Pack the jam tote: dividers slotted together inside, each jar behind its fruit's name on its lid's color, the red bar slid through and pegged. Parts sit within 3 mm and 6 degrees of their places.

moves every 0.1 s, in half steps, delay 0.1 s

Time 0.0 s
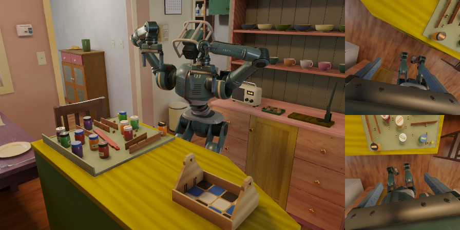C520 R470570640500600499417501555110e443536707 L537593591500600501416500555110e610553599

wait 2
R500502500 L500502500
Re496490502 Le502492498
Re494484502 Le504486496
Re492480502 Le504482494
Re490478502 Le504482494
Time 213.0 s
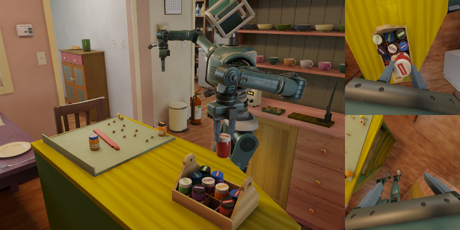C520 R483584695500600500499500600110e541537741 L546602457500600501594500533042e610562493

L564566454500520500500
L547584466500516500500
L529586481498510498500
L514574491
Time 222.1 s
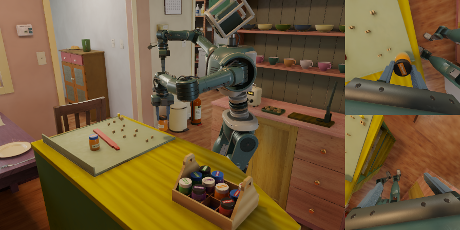C520 R483584695500600500499500600110e541536741 L487628580500600501596500526042e515570510

L524482391498470500500e587480427
L526482389498470500500
L528484389500470498500
L530482389500468500500
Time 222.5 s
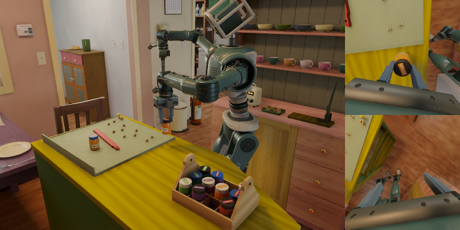C520 R483584695500600500499500600110e541537741 L492623557500600501589500546042e533566494

L534482393500468500500
L536480393498470500500
L538480394498470498500
L542480396498470498500
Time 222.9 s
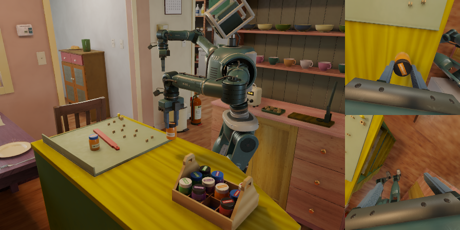C520 R483584695500600500499500600110e541537741 L500619532500600501575500566042e561565484

L546478396500468500500
L548478398500468500500
L552478400500470500500
L554480402498470500500
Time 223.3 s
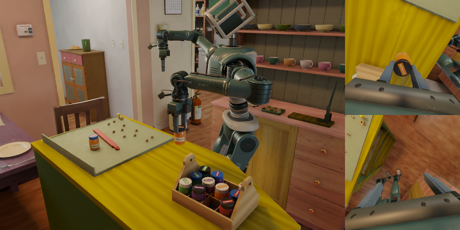C520 R483584695500600500499500600110e541537741 L509615511500600501558499582042e582564484

L556480404498470500500
Re500500502 L560480406500468498500e573506517
L565480407500468498500
L565480409500470500500
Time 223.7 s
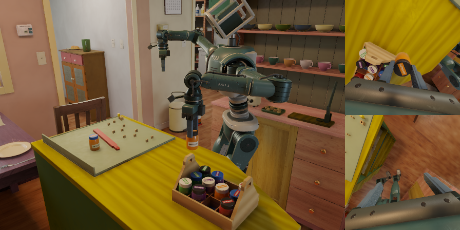C520 R483584695500600500499500600110e541537742 L521610491500600501538499593042e597565487

L569482411498470500500
L573484413498470500500e549504522
L573492415500470500500e545504520
L571504417500470500500e537502519
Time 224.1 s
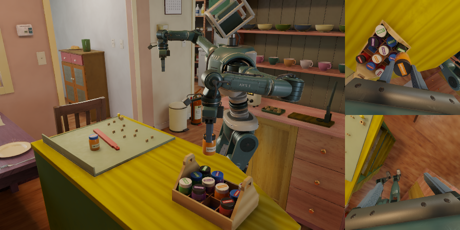C520 R483584695500600500499500600110e541537742 L535607473499600500517500599042e608565492

L563534426500472498500e529506517
L552562438498476498500
L533576461498484500500
L515572481498492500500
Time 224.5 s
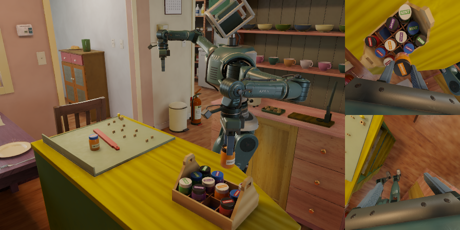C520 R483584695500600500499500600110e541537742 L547616458500600501498499600042e613566495

L506554494500496500500
L500532498
L498516500
L498506500
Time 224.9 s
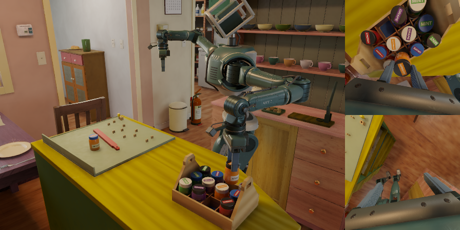C520 R483584695500600500499500600110e541537742 L549626457499600501495499600042e613567495

hold
hold
L500506500
L500516502
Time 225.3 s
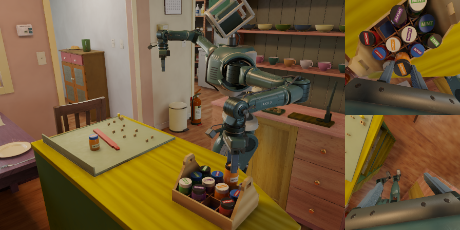C520 R483584695500600500499500600110e541537742 L549627457499600501496499600042e613567495

L500528500
L500534500e496510498
L500538500
L500540500
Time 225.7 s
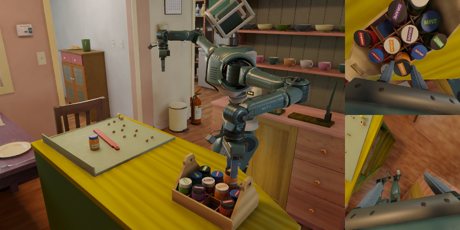C520 R483584695500600500499500600110e541537742 L548633457499600501496499600042e613568494

L500538500
L500532500
L500522500
L500516500500500500510
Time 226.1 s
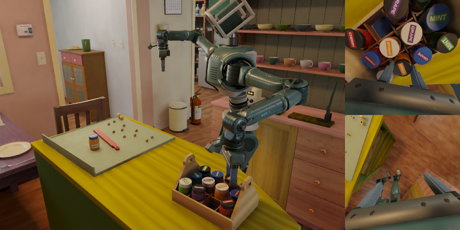C520 R483584695500600500499500600110e541537742 L549640457499600501495499600042e612569494

hold
hold
hold
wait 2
L500492500
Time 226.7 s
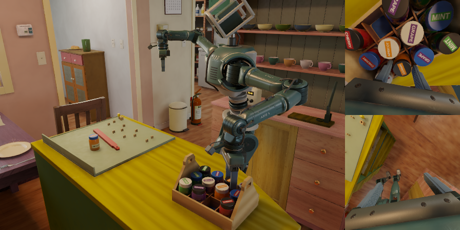C520 R483584695500600500499500600110e541537742 L549641457499600501495499600052e612569494

L500480500
L500462500
L500444500e506500504
L500426502
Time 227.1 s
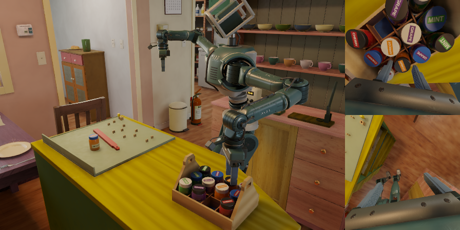C520 R483584695500600500499500600110e541537742 L548634457499600501496499600052e613568494

L500416500
L500420500
L500434500
L500454500
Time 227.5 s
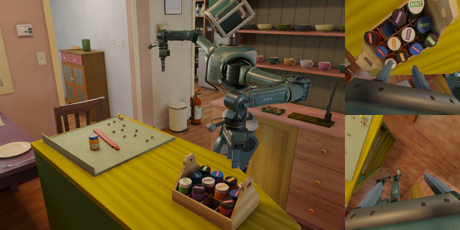C520 R483584695500600500499500600110e541536742 L549619457499600500496500600052e614566495

L500472500
L500488500
hold
hold
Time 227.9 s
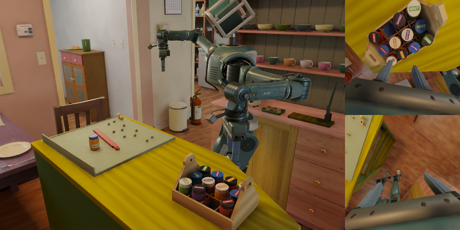C520 R483584695500600500499500600110e541536742 L549614457500600501496499600052e613565495

hold
hold
hold
L500502498
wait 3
B502498499
B507494496
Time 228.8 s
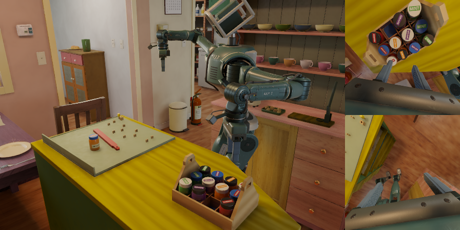C520 R483584695500600500499500600110e541536742 L549614456500600501496499600052e613565495

B515487492
L498498502500500500500 B523479488
B530473485
B535468482
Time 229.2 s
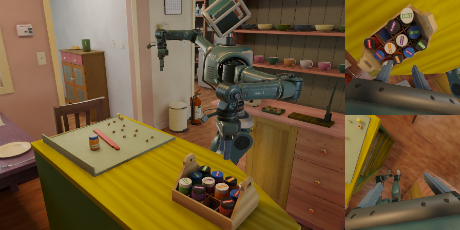C520 R479584701500600500501500600110e538536747 L540615462499600501498499600052e605565499

B538465480
B539464479
B538465480
B536467481
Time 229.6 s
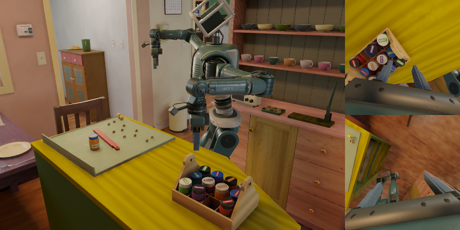C520 R468584721500600500506500600110e530536763 L516614478499600501503499600052e583565512

B533470483
B527476486
B520482489
B512489493
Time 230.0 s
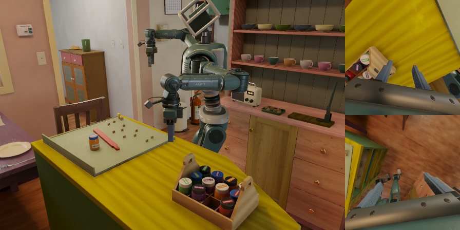C520 R459585739500600500511500599110e523536778 L495614495500600501508499600052e564565524

hold
hold
hold
hold
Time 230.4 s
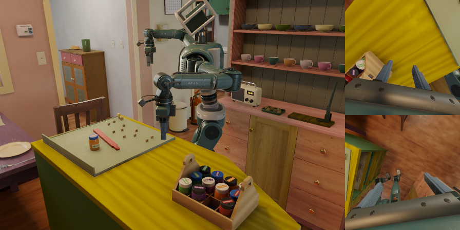C520 R458584743500600500512500599110e522536782 L490614498500600501509499600052e560565527

hold
hold
hold
L492502504
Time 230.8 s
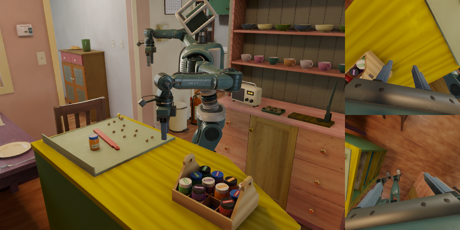C520 R458584743500600500512500599110e522536782 L490614498499600501509499600052e560565527

L482504511
L465506523500498502500
L449508532500498504514
L430512543500496506500
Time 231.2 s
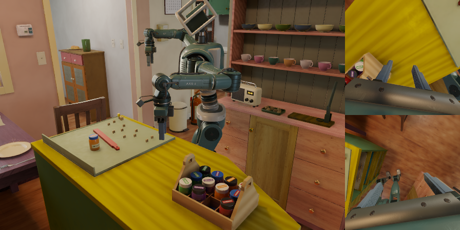C520 R458584743500600500512500599110e522536782 L487615501499600501509499600052e558565526

L416514549500492510500
L410516555500490512500e447506486
L408516556501490514500e448508488
L408514556501492514500
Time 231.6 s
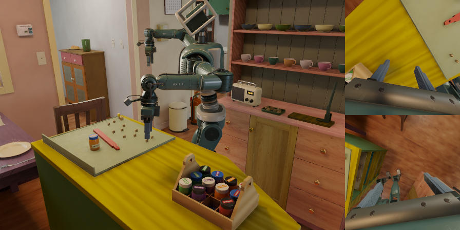C520 R458584743500600500512500599110e522537782 L468618512492600501503499600066e545566523

L408514556501492514500
L408516556500490512500
L408514556500490512500
L408514556499490514500
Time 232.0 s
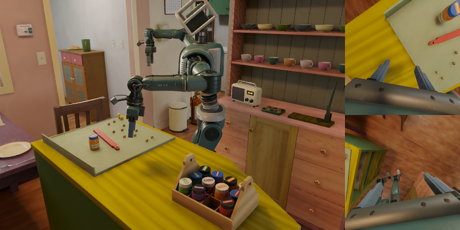C520 R458584743500600500512500599110e522536782 L452621522484599500497499600066e535565521

L410516555499490514500
L410516555499490514500
L408514556499492514500
L408514556499492514500
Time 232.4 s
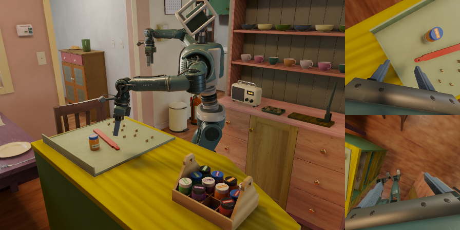C520 R458584743500600500512500599110e522536782 L430625535474597497489500599066e516565522

L410514555498490512500
L410518553498490512500e417500525
L414520551498492512500e421500529
L428522545498494510500e433500529
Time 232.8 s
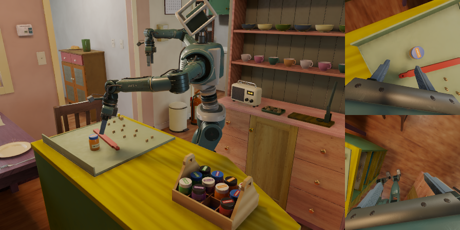C520 R458584743500600500512500599110e522536782 L414627545468594495483500599066e502565526

L445524534
L467522521
L486520509
L498512500
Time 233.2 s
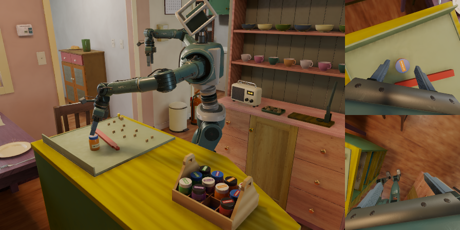C520 R458584743500600500512500599110e522536782 L401632552464593493480500598066e490566531

L500506500
hold
hold
hold
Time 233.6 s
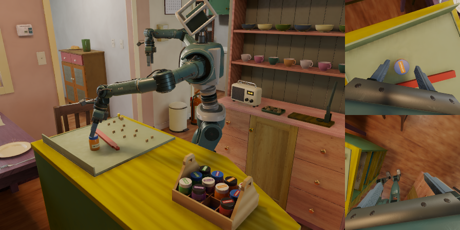C520 R458584743500600500512500599110e522536782 L401634553464593493480499598066e490566531

L500506500
L500512498502500502500
L500522498
L502528498500500500490
L500526502
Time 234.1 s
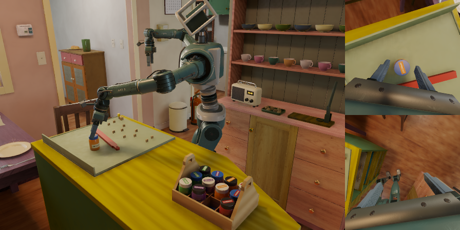C520 R458584743500600500512500599110e522536782 L401637552463593494480498598066e490567531

L500520502
hold
hold
hold
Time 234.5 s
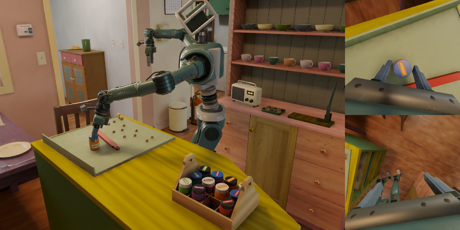C520 R458584743500600500512500599110e522536782 L401641553463593494480499598056e489568532

L500500500500500500476
hold
hold
hold
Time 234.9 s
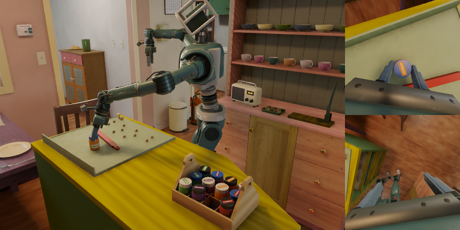C520 R458584743500600500512500599110e522536782 L401641553463593494480499598044e489568532

hold
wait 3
L500490500
L500476498
L504452492500498500500
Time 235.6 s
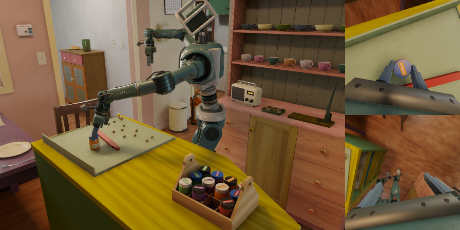C520 R458584743500600500512500599110e522536782 L401639552463593494480499598043e490568532

L513436481500496500500
L534434457500492500500
L553444432500486500500
L565462415500478500500
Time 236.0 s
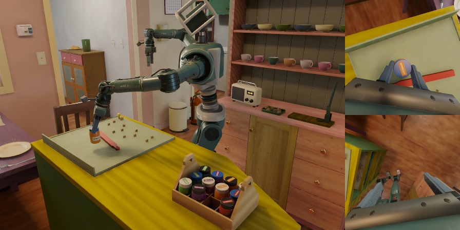C520 R458584743500600500512500599110e522536782 L408626544464593491475499597043e499565527

L569476409500474500500
L571486407500472500500
L573492407500470500500
L575494409500470500500
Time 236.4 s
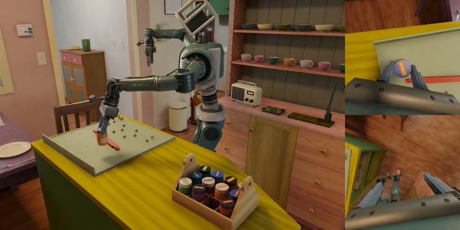C520 R458584743500600500512500599110e522536782 L422622525466593485456499590043e515564522

L577492409500472500500
Re500500500 L579492409500472500500e570508493
L579492411498472498500
L579492413498470500500
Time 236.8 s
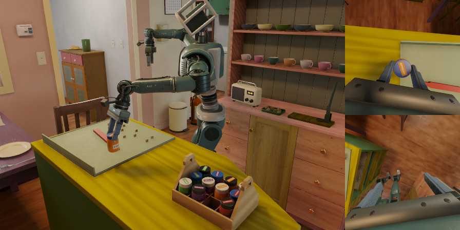C520 R458584743500600500512500599110e522536782 L438621507469593478439499579043e530565521

L581492415500470500500
L583492417500470500500
L585492419500472498500
L585492421500472498500e548504508
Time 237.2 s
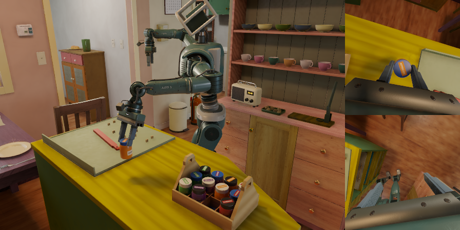C520 R458584743500600500512500599110e522536782 L455619489475593472424499564043e542565522

L587490421500472500500e548506510
L587490423500470500500e542508510
L589490425498470500500
L589492427498472500500
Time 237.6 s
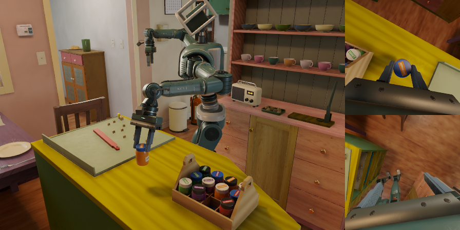C520 R458584743500600500512500599110e522536782 L471618475481593468413499549043e549567523

L593492428500472500500
L593492430500470500500
L593492432500470500500
L594492434500472500500e518502507
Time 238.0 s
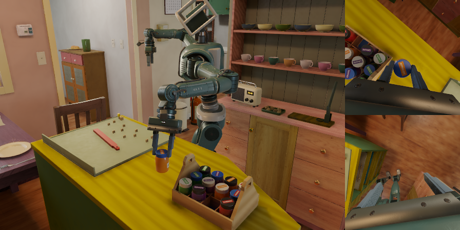C520 R458584743500600500512500599110e522536782 L490616460488593465405499530043e555566526

L596492436500472500500e512508506
L598494438498472500500e508506502
L598498438498472500500
L598508438500474498500
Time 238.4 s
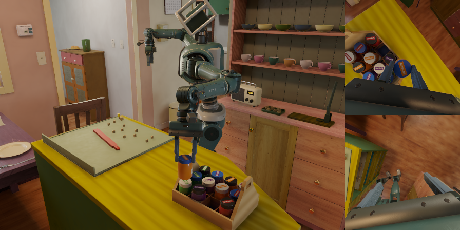C520 R458584743500600500512500599110e522536782 L513615445496593463400498507043e558567527

L590518443500478498500
L570536455500486500500
L549548470498492500500
L523542485
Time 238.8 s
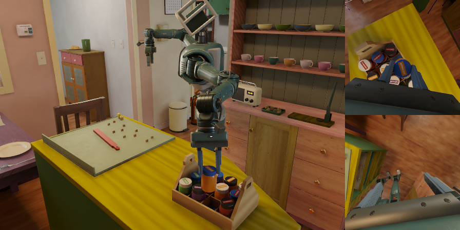C520 R458584743500600500512500599110e522536782 L528620435500593463400499496043e556568526

L506530494
L498516498
hold
hold
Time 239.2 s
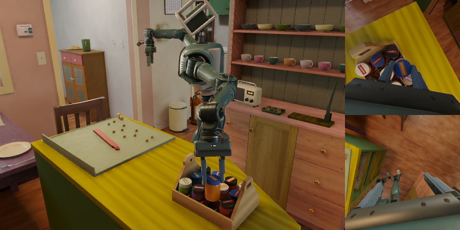C520 R458584743500600500512500599110e522536782 L529626434501592462400499496043e554571525

hold
L500500502
hold
L502508500502500500500
L502516500
L500526500
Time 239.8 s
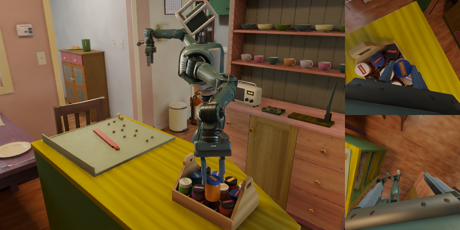C520 R458584743500600500512500599110e522536782 L529627434501593463400499496043e554571525

L500534500
L500538500
L500540502
L500538500
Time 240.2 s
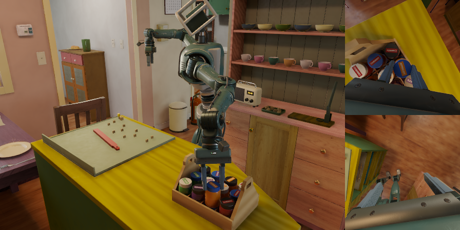C520 R458584743500600500512500599110e522536782 L529634434501593463400499496043e553575525

L500532500
L500524500
L500516500502500500510
L500506500500500500509
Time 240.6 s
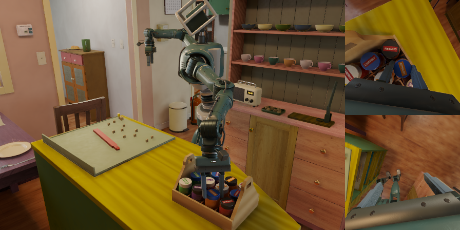C520 R458584743500600500512500599110e522536782 L529640434501593463400499496043e552577525

hold
hold
L500500500
hold
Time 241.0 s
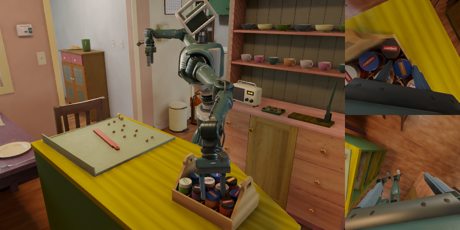C520 R458584743500600500512500599110e522536782 L529641434501593463400499496052e551577525

hold
L500490500
L500476500
L498456502
L490440508502502500497
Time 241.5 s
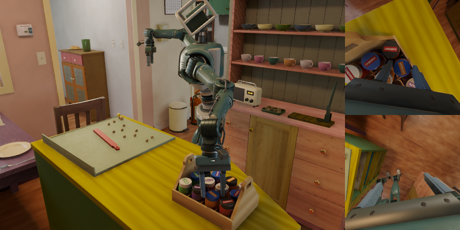C520 R458584743500600500512500599110e522536782 L529638434501593463400499496052e552576525

L463442525502506500500
L434456545502510500500
L414476555502518498500
L410490559504526498500
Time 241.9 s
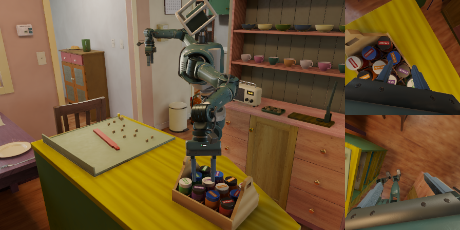C520 R458584743500600500512500599110e522536782 L520627441499593464400499501049e556571526

L410500561504532500500
L412504561506536500500
L414508559506538500500
L412508561506540500500
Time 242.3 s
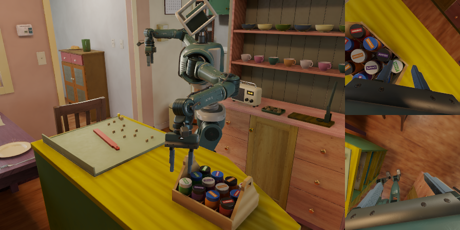C520 R458584743500600500512500599110e522536782 L499627455491595469404500528049e557570526

L416508563506538498500
L416508563506538498500
L418510565506538498500e472506491
L418510567506538498500
